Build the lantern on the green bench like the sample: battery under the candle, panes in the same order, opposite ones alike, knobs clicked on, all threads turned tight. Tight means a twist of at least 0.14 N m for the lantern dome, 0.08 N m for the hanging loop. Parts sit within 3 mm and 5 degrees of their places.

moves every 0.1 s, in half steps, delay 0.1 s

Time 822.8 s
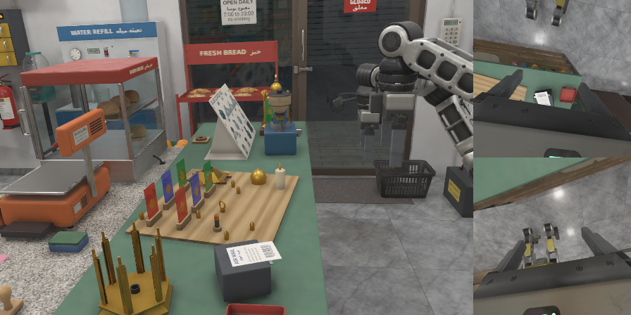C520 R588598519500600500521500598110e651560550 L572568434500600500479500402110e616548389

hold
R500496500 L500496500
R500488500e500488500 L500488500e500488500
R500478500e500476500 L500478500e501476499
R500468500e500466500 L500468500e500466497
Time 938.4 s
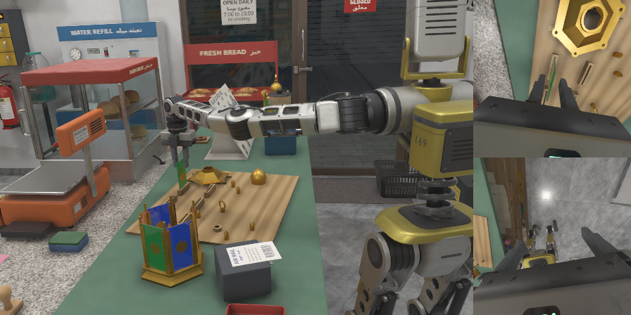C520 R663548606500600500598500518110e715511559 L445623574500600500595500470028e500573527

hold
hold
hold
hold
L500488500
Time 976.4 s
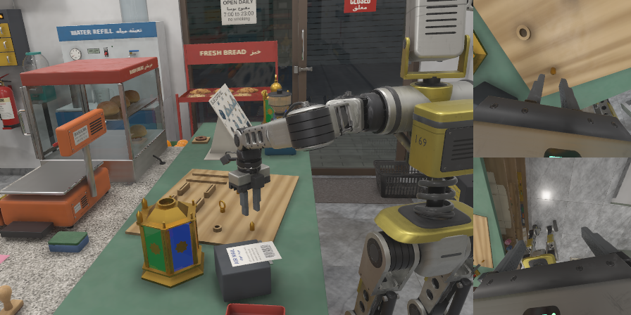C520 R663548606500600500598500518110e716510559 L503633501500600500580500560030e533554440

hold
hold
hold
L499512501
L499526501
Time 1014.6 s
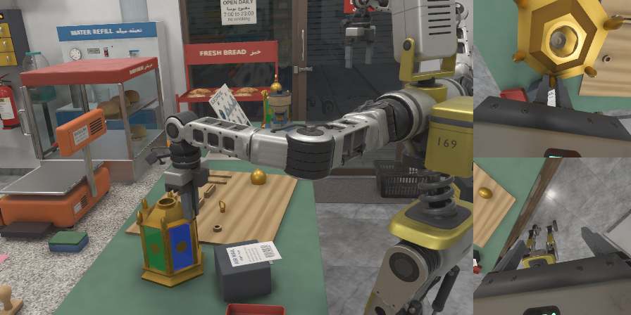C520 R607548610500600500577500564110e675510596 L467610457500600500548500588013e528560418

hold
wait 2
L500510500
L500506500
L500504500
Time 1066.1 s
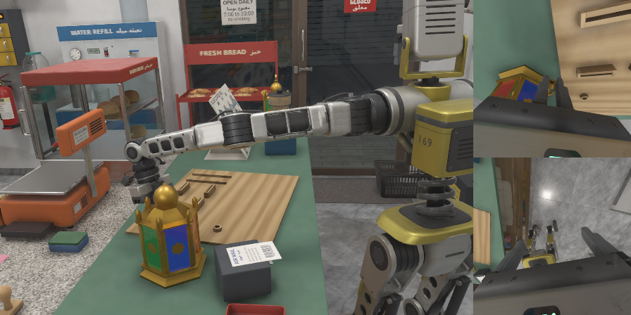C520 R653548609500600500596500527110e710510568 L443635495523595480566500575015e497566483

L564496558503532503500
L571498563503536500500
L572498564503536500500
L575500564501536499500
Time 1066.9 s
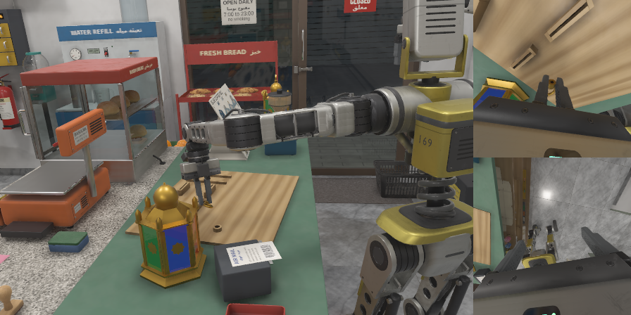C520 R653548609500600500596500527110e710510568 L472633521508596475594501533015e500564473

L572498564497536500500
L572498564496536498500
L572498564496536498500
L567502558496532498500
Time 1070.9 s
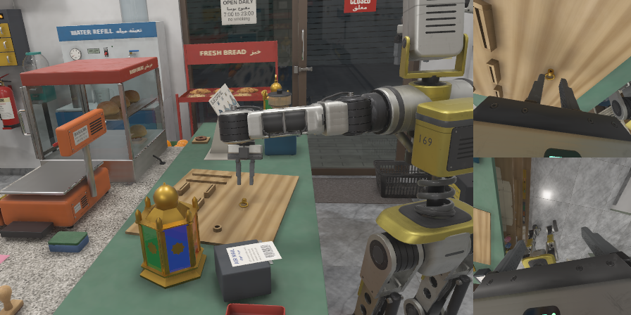C520 R653548609500600500596500527110e710510568 L500632550495595470599500484030e496567496

hold
L499496496510500499522
L498492489521500497500
L497496481533498497500
L497504481538498497500
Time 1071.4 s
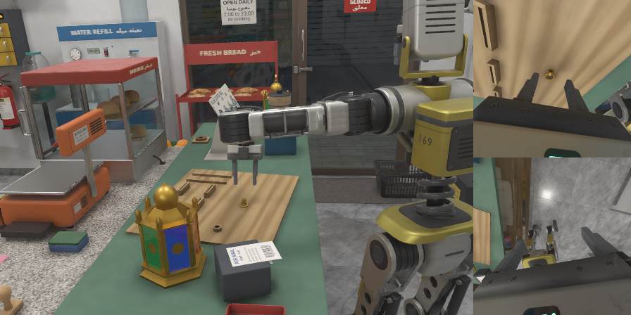C520 R653548609500600500596500527110e710510568 L500632549496597477599501484052e496566491

L498508480540498496500e521492405
Re499506501 L498508480541498495500e533498402
L498506480541498495500e537500404
L498504480541498495500
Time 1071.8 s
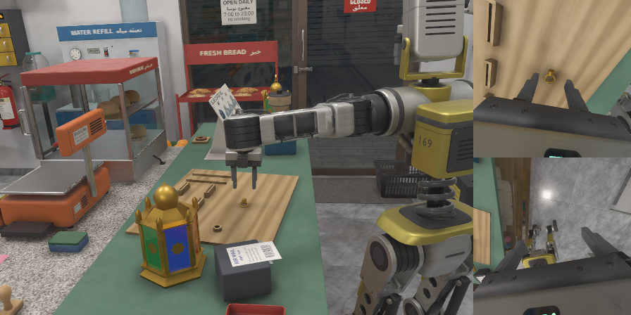C520 R653548609500600500596500527110e710511568 L500633545498600506599503487052e501564470

L497506479540498493500
L497504479540498493500
L497502479541498495500
Re500498500 L495502480541498495500e559516435
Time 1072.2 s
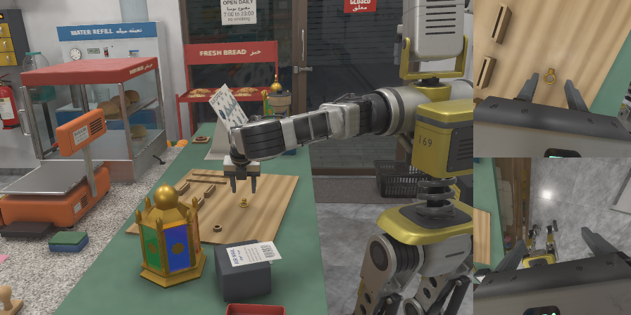C520 R653548609500600500596500527110e710511568 L499634540502593536599502489052e511563452

L495502480541498495500e561528442
L497502479540498493500e565542446
L498502477540498493500
L498502480536498494500e561556466
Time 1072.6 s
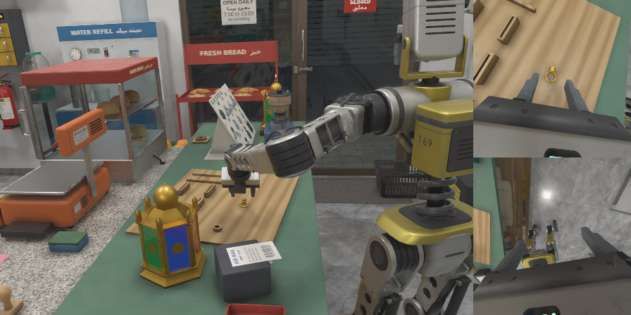C520 R653548609500600500596500527110e710511568 L498634536505578563600501491052e525569439

L498510486524500497500e536536483
L497516494e510516496
L500512500503500500500e501508501
hold
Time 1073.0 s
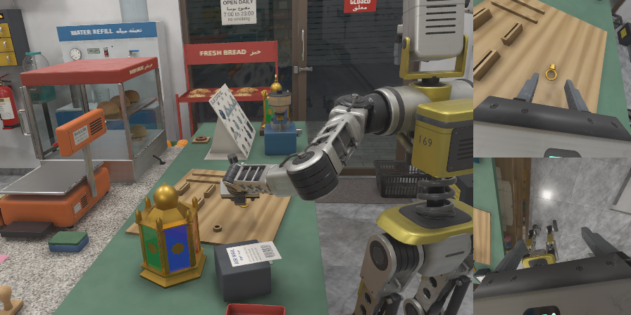C520 R653548609500600500596500527110e710511568 L498636533506564576600500492052e533578435

hold
hold
L500500500
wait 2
L500506508500502500500e486494508
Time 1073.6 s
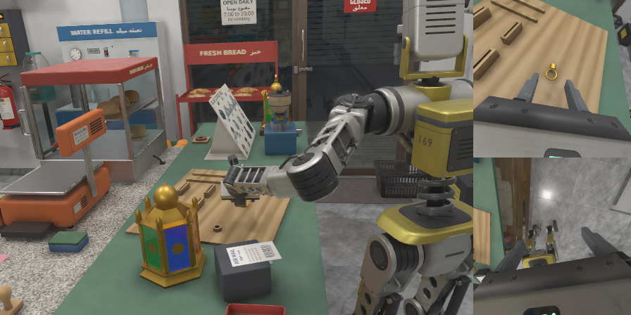C520 R653548609500600500596500527110e710511568 L498637533506564577600500492052e534578435

L501512518500504500500e472488514
L500514524500504500500e467488520
L502516526
L502518526500502500500
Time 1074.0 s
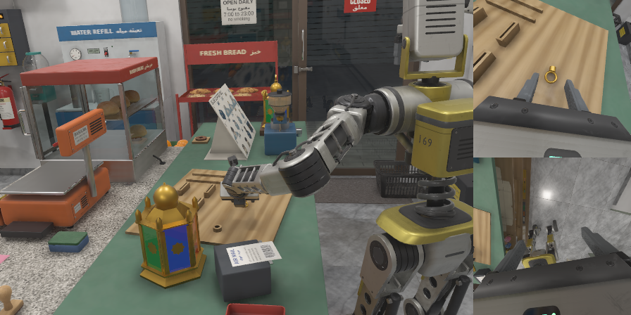C520 R653548609500600500596500527110e710511568 L498639536508564576599500490052e529576437

L502518523
L501516518
L501512516
hold
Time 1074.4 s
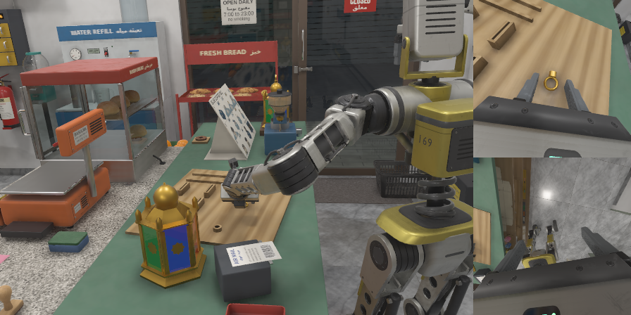C520 R653548609500600500596500527110e710511568 L498643541508564576599500489052e524577441

L501502501
hold
hold
hold
L500504500
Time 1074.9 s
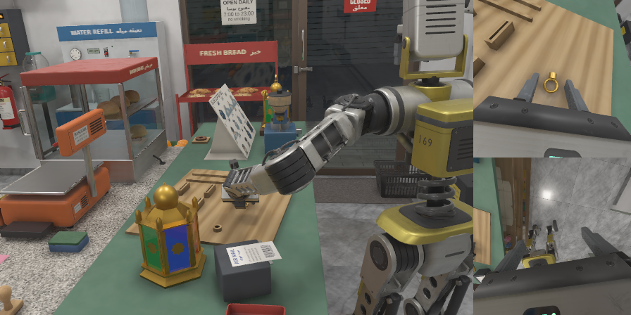C520 R653548609500600500596500527110e710511568 L498643542508564576599500489052e523577442

L500508500
L499510501
L499508501
L500506500
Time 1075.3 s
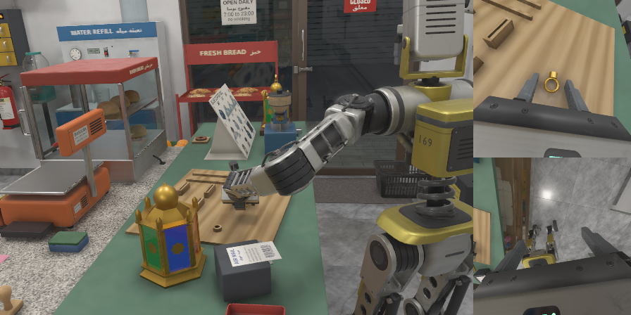C520 R653548609500600500596500527110e710511568 L498645542508564577599500489052e523578442

L500500500500500500500
L499500499
hold
hold
hold
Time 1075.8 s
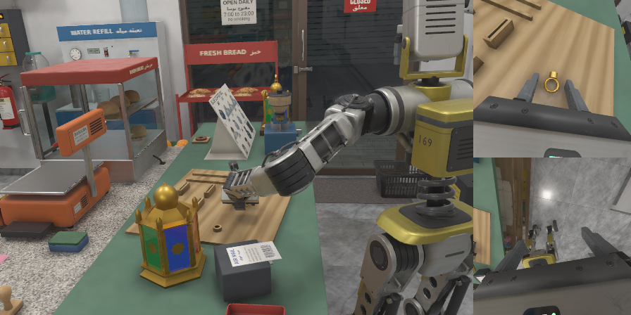C520 R653548609500600500596500527110e710511568 L498645542508564577599500489052e523578442

hold
L501500499
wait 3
L500498500500500500466
hold
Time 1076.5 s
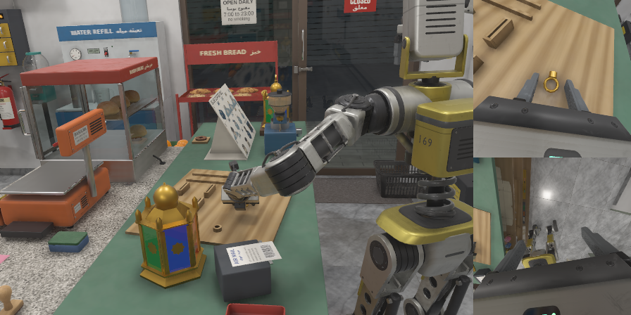C520 R653548609500600500596500527110e710511568 L499645542508564577599500489052e523578442

hold
hold
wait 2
L501486501497500500500
L500474500492500500500
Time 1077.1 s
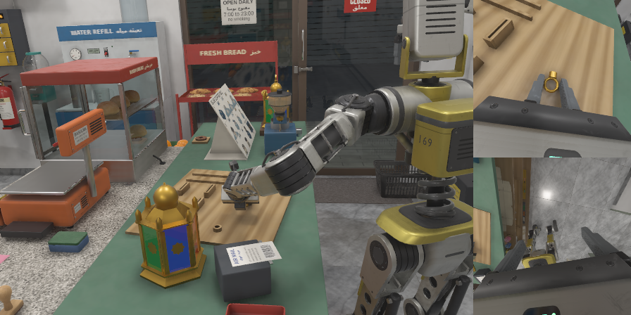C520 R653548609500600500596500527110e710511568 L499644542508564577599500489031e523578442

L500478500477500502500
L499488501466500504500
L501494504462500505500e454430548
L503496503460500504500
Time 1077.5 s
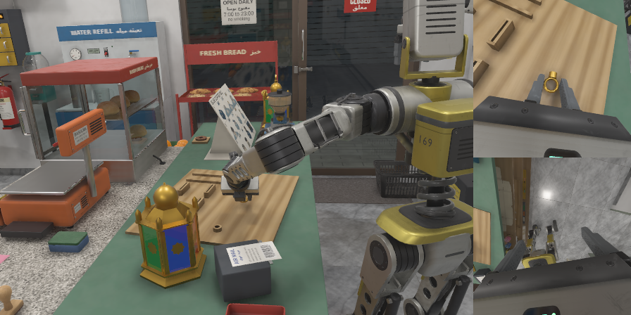C520 R653548609500600500596500527110e710511568 L498640542507575566599500489031e516564446

L501494501460500504500
L499494501460500504500
L499496501459498505500
L499496501459498505500
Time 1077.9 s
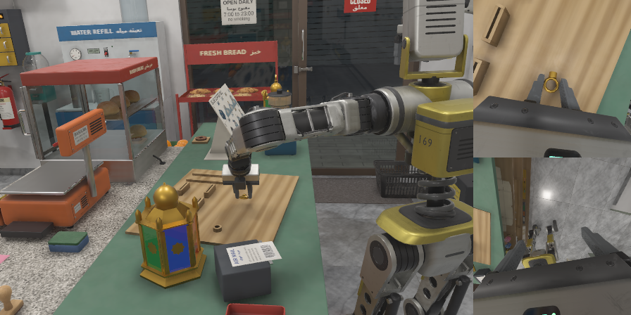C520 R653548609500600500596500527110e710511568 L499639543505591541599500488031e509558456

L498496504462500505500
L498496504462500505500
L500496503459500505500
L500498503459500505500
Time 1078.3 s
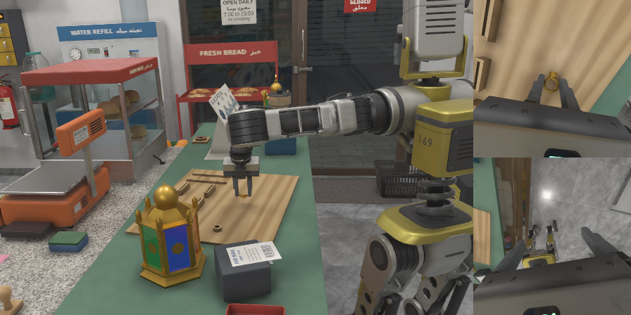C520 R653548609500600500596500527110e710511568 L498638543501599512599500489031e502561468

L501498504460500504500
L501498504460500504500
L500498506459500505500
L500498506459500505500
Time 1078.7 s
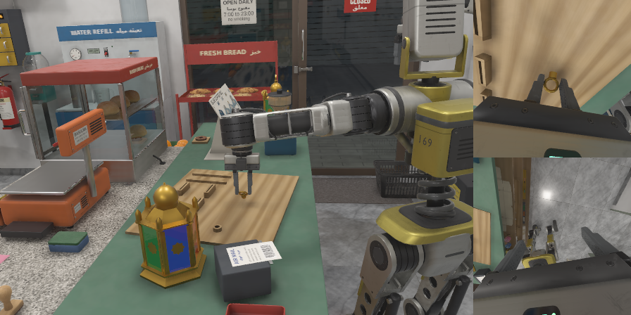C520 R653548609500600500596500527110e710511568 L499637544498598481599500489031e497566484

L500498506459500505500e497520579
L500500506459500505500
L500500506460500504500
L501502504460500504500
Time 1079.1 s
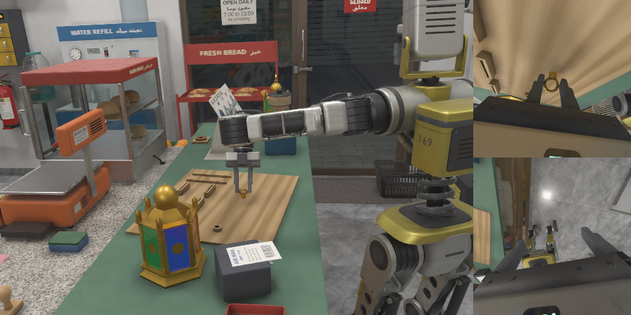C520 R653548609500600500596500527110e710510568 L498637545495588452599500489031e496571502

L500502506460502504500e515510576
L500504506462502505500e519494583
L497508506474500505500
L497516503486500502500e512500540
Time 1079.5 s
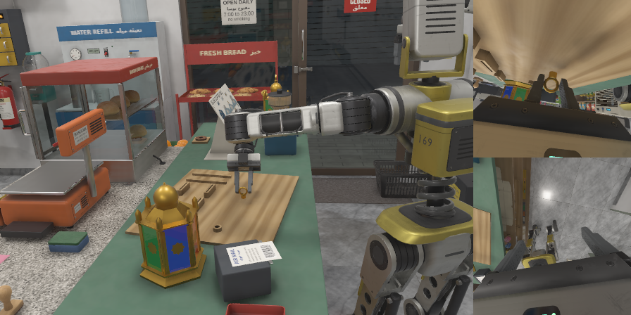C520 R653548609500600500596500527110e710510568 L498638546492569428599500489031e499573519

L497514500493500501500
hold
hold
hold
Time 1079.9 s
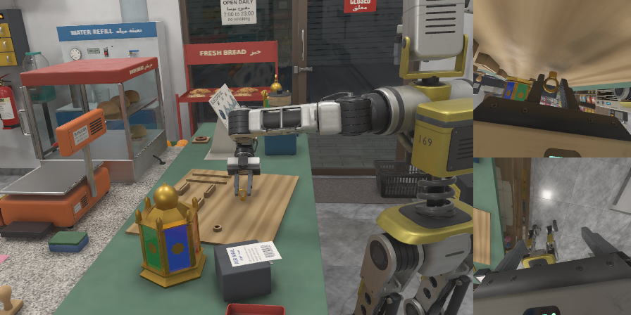C520 R653548609500600500596500527110e710510568 L498640547492564423599500489031e501573524

hold
L501504501
L500508503497500500500
hold
L500502500
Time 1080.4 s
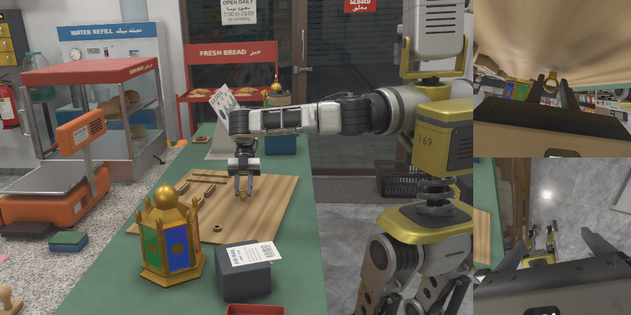C520 R653548609500600500596500527110e710510568 L498641547492563423599500489031e501574525

hold
hold
hold
L500504500e501492507
L500508500e502492509
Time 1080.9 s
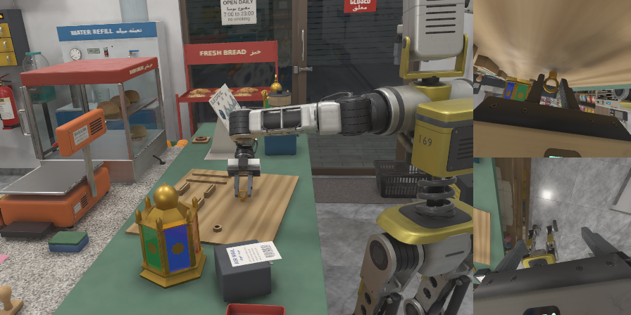C520 R653548609500600500596500527110e710510568 L498641547492563423599500489031e501574525

L500508500e502496509
L500508500e502496509
L500506500
L500500500500500500500
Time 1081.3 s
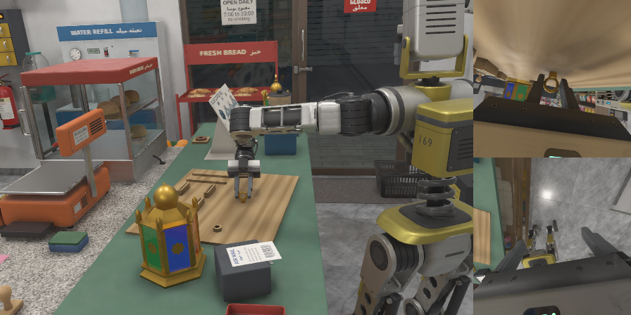C520 R653548609500600500596500527110e710511568 L498642547492563422599500489031e502572527

hold
hold
hold
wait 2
L500500500500500500521
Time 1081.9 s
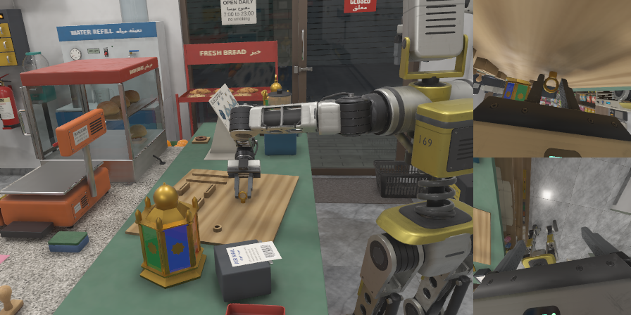C520 R653548609500600500596500527110e710511568 L498642547492563422599500489031e502572527

hold
hold
hold
L499500501
L501492510
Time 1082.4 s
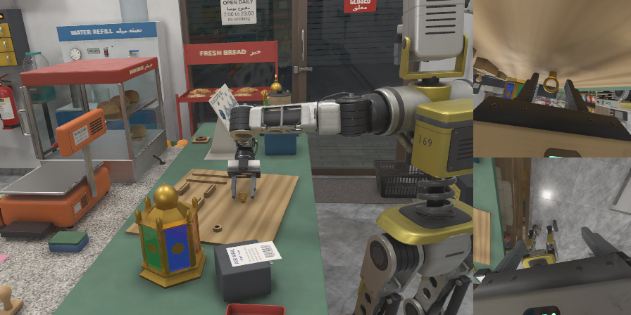C520 R653548609500600500596500527110e710511568 L498642547492563422599500489052e502572527

L502480520e506482516
L503472530
L504470534
L504472531e513478529
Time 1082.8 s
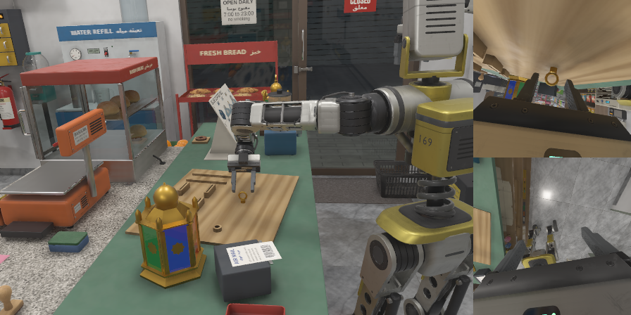C520 R653548609500600500596500527110e710510568 L498638552492562422599500489052e503570530

L503476527
L502486517
hold
hold
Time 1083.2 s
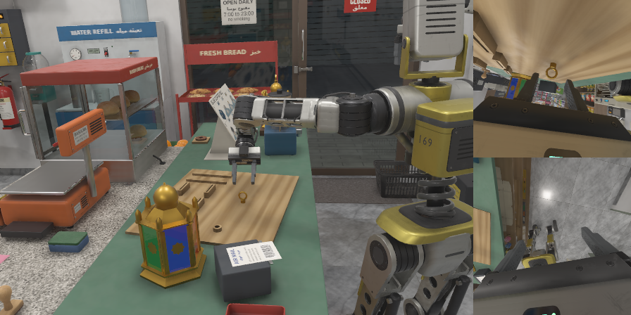C520 R653548609500600500596500527110e710511568 L499634557492563422599500489052e505567535

L500486497504500499500
L500474494510500499500
L499482490523500498500
L498498486533500497500
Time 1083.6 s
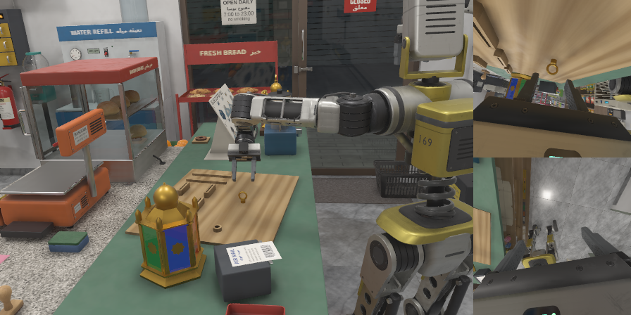C520 R653548609500600500596500527110e710510568 L499630556492567426599500489052e504565532

L496504484537500496500
L496504484538500495500
L499504484538500495500
L499502484538500495500
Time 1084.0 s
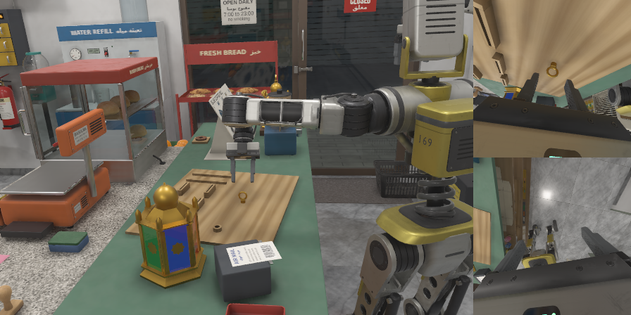C520 R653548609500600500596500527110e710511568 L498631553494585448599500489052e498562515

L498502486538500495500
L498500486538500495500
L498500486537500496500
L498500486537500496500
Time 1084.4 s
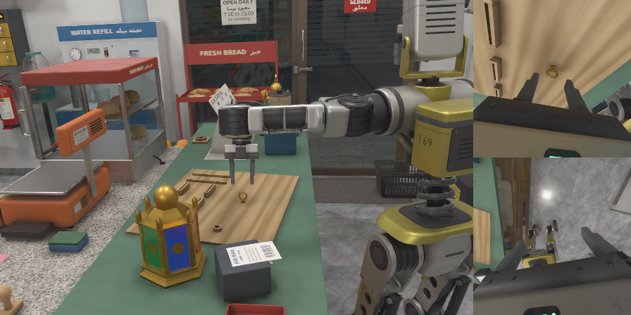C520 R653548609500600500596500527110e710511568 L498631549497597475599500489052e496563495

L499500487536500494500
L499498490531498496500
L497498494518500499500
L500500497506500500500
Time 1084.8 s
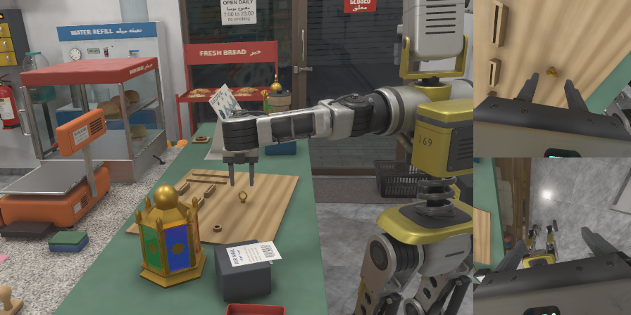C520 R653548609500600500596500527110e710511568 L498631547500600499599500489052e499566477

hold
hold
hold
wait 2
L500492500500482500476
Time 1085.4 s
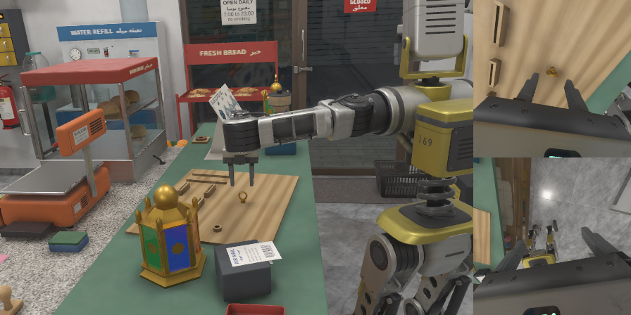C520 R653548609500600500596500527110e710510568 L498631547500600500599500489052e499567475

L500486500500462500500
L500490500501444499500
L499496501500432500500
L497498500500426500500
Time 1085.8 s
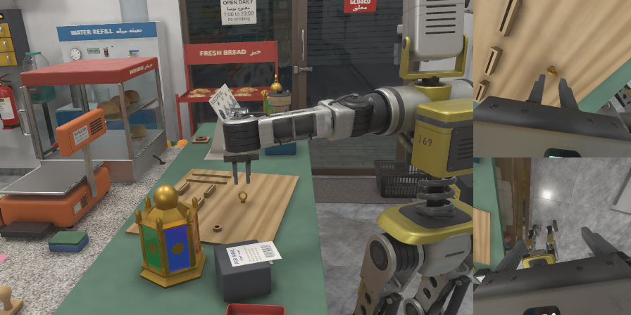C520 R653548609500600500596500527110e710510568 L498629547500600500599500515028e499566475

L500498500500426500500
L500500500500424500500
L500500500500424500500e501504501
L500498500500426500500
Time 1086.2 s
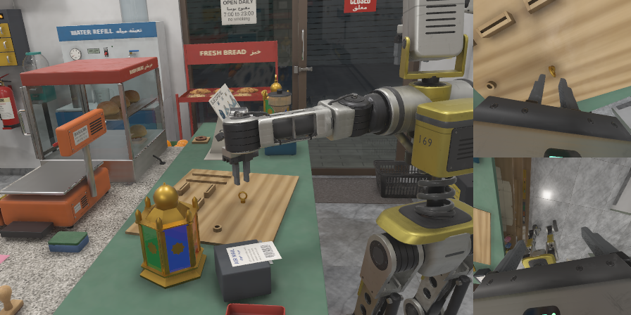C520 R653548609500600500596500527110e710510568 L498629547500600500576500565028e499566475

L500498500500426500500
L500502500500428500500
L500504500500436500500
L500510500500460500500
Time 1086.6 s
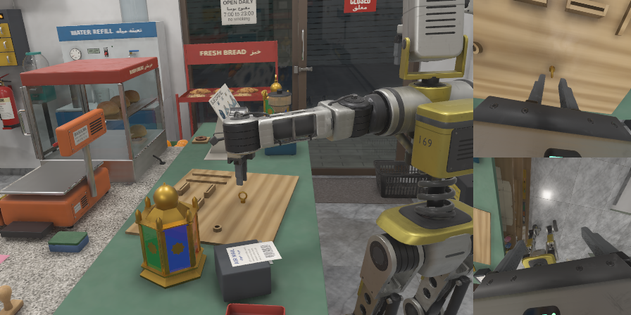C520 R653548609500600500596500527110e710511568 L498629547500600500530500595028e499566475

L500514500500482500500
L500510500
L500504500
hold
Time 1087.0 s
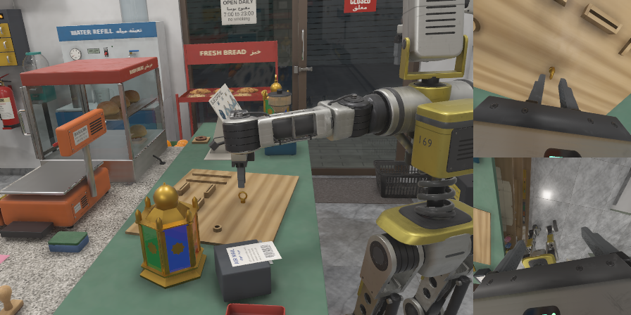C520 R653548609500600500596500527110e710511568 L498631547500600500511500599028e499566475

hold
hold
L500512500500504500500
L501528499500508500500
L501538499
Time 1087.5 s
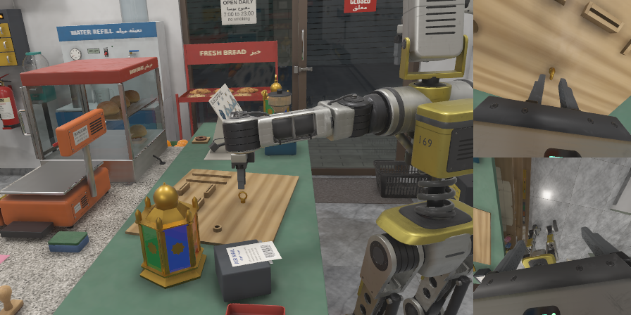C520 R653548609500600500596500527110e710511568 L498633547500600500513500599028e499566475

L500542500500504500500
L499540501
L500532500
L500518500
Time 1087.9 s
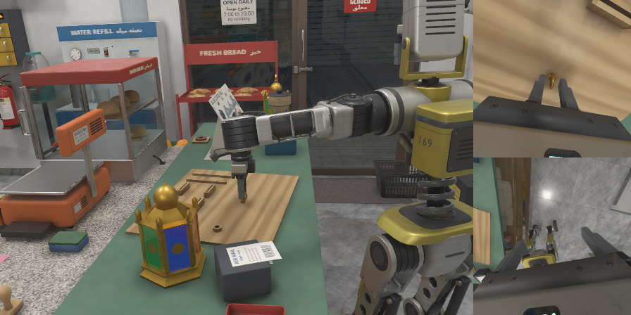C520 R653548609500600500596500527110e710511568 L498642547500600500516500599028e499566477

hold
hold
L501498501501500499472
hold
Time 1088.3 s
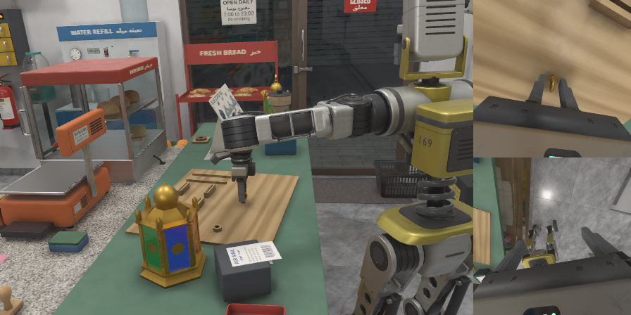C520 R653548609500600500596500527110e710511568 L498643547500600500515500599028e498566478

L500500500500500500500
hold
hold
hold
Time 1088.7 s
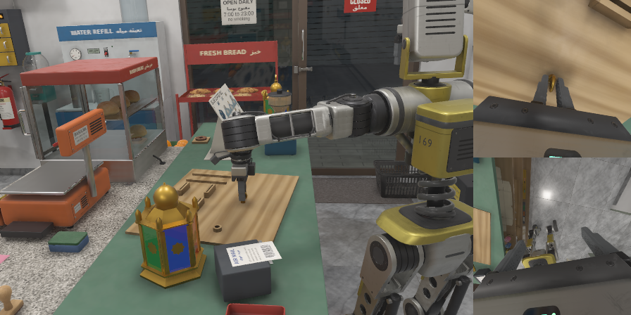C520 R653548609500600500596500527110e710511568 L498643547500600500515500599005e498566478

hold
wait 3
L499482499
L496462493500496500500
L484448471500482500500
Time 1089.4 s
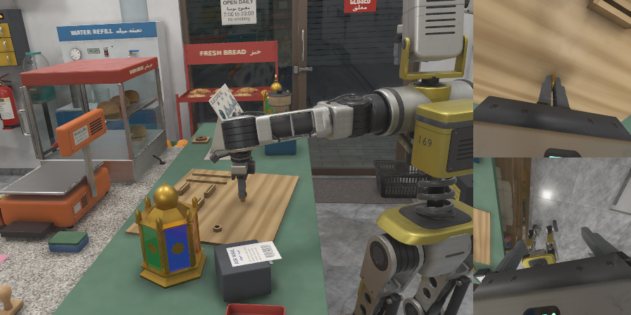C520 R653548609500600500596500527110e710511568 L498640546500600500515500599006e499566477

L468440445500466500500
L459438426500454500500
L454438417499450499500e537518428
L453438416499448499500
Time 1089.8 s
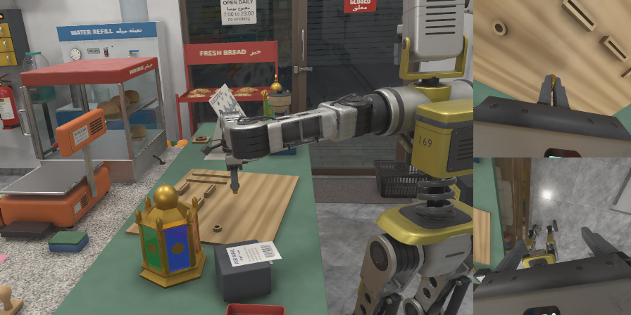C520 R653548609500600500596500527110e710511568 L491627534500600501488499599006e503567465

L453440416499448499500
L451440414499448501500
L451440414499448501500
L451440414499448499500e526468466
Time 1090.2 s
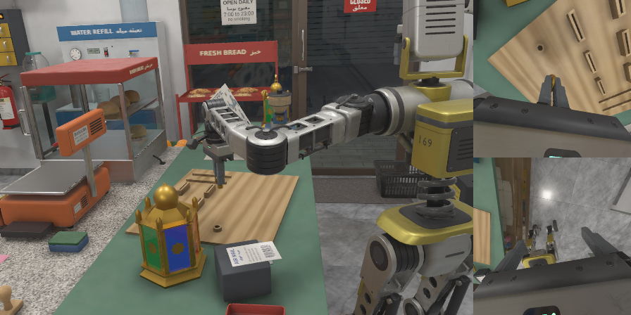C520 R653548609500600500596500527110e710511568 L482616518500600501455499589006e512570452

Re499500501 L451440414499448499500e527438467
L453438416499448501500e528434472
L451438417499448501500e526432481
L451440417500448500500e523432490
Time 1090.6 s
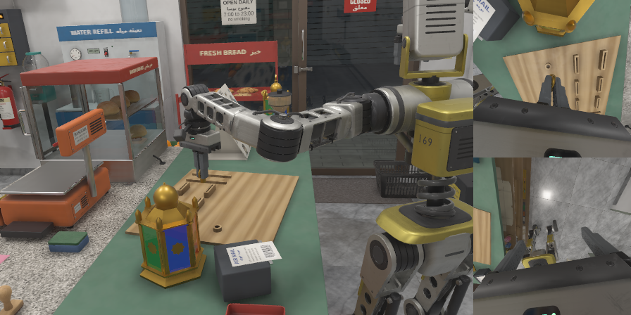C520 R653548609500600500596500527110e710510568 L470600496500600500421500561006e518560445

L451440417500448500500e514450498
L453438416499448501500e511448503
L451444414499450501500e507450510
L451462417499450501500e497472514
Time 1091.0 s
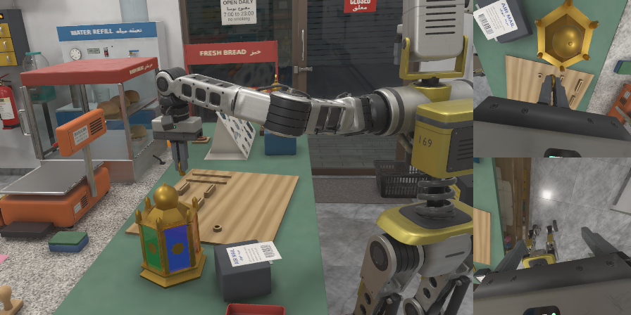C520 R653548609500600500596500527110e710511568 L461589480500600500405500530006e522547444

L457486423500452500500
L472506452500470500500
L489516483499490501500
L499514499
